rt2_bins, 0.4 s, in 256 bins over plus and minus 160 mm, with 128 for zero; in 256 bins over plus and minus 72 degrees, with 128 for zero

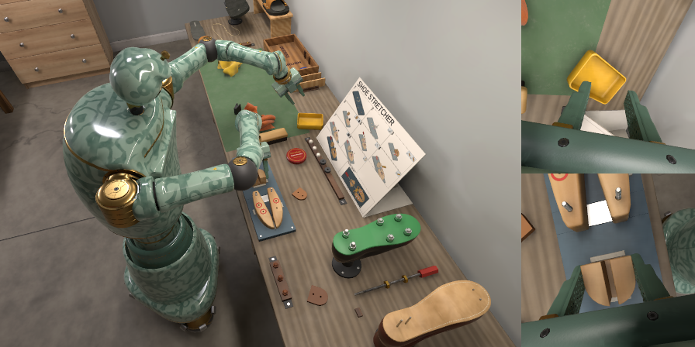R 430 62 49, 11 -40 -91, -96 -27 0, 55. L 598 416 134, 44 17 -88, 81 34 47, 42. Base. Camera 474 -766 1015, -3 66 -75, 100 -1 -4

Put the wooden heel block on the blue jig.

0 127 128 128 128 128 128 93 128 128 128 128 128 128 157 128 128 128
